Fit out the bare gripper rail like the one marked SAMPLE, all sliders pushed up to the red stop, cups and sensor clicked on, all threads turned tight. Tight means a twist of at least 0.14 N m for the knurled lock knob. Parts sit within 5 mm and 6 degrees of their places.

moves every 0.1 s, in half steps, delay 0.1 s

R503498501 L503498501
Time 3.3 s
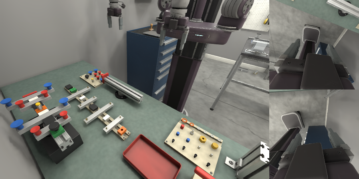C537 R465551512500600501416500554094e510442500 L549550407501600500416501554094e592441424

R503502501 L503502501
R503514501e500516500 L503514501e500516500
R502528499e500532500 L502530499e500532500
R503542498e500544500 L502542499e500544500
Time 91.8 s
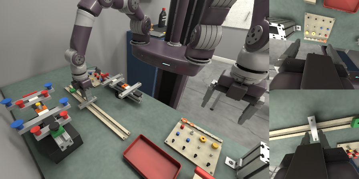C537 R438612375500600501424499565035e466499407 L572573318501600500425500566094e577464365

hold
R501510502498500501500
R501522502
R501528502
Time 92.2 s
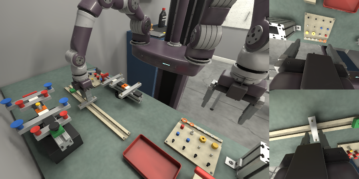C537 R438614375500600500424499565035e466501406 L572573318501600500425500566094e577464365

R500528500
R500524500
R502518503
R501510502
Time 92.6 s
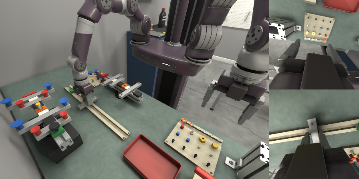C537 R438619375500600500424500565035e465505405 L572573318501600500425500566094e577464365

R499506503
hold
hold
R501498502500500500465
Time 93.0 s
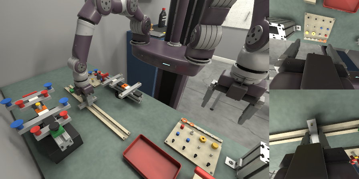C537 R438621375500600500424500565035e464505405 L572573318501600500425500566094e577464365

hold
hold
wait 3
R501482502
R505464501
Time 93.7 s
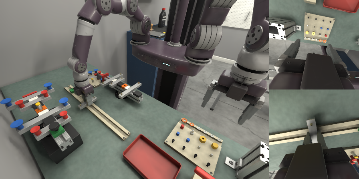C537 R438620375500600500424499565023e465505405 L572573318501600500425500566094e577464365

R524446502
R549436501
R574432500
R593438500
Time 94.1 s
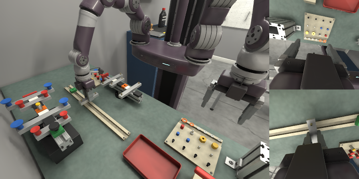C537 R445609375499600500424499565023e473493407 L572573318501600500425500566094e577464365

R602448500
R607458499
R608468498
R611474499
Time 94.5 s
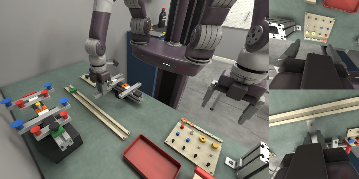C537 R467599374499600500424499565023e487482409 L572573318501600500425500566094e577464365

R614482500
R617490500
R614498500
R614506500
